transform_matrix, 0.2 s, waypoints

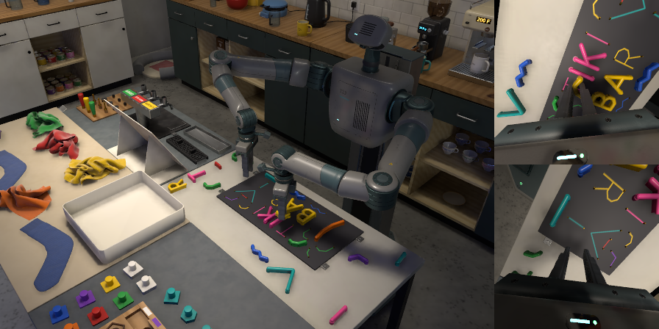R 480 -250 73, -1 0 -100, 90 43 -1, 33. L 570 47 74, -1 0 -100, -85 -53 0, 16. Base. Camera 1480 905 1171, -54 -62 -57, -75 66 -1
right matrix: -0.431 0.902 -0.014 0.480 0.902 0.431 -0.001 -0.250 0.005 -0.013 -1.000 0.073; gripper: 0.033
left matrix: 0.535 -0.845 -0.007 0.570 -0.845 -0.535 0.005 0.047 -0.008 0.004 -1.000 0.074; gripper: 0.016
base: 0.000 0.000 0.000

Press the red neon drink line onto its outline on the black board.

right matrix: -0.238 0.971 -0.008 0.485 0.971 0.238 -0.004 -0.329 -0.002 -0.009 -1.000 0.073
left matrix: 0.527 -0.850 -0.001 0.583 -0.850 -0.527 0.000 -0.029 -0.001 0.001 -1.000 0.073; gripper: 0.000
